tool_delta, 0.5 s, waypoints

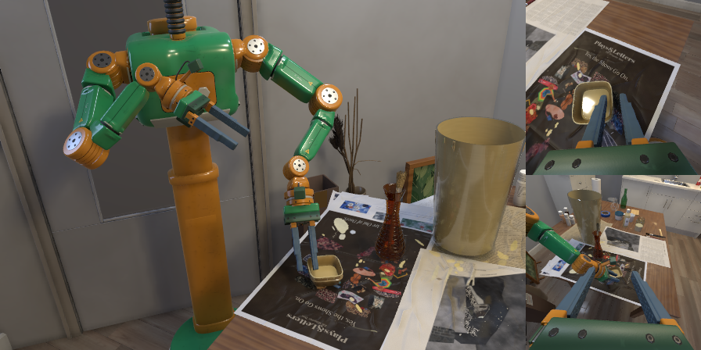R -76 346 907, 79 55 -25, -29 -2 -96, 68. L 61 635 829, 5 76 -65, -100 0 -8, 23. Camera 673, -3 44 90, 100 6 0

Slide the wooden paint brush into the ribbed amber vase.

R500500500 L500500500500500500490
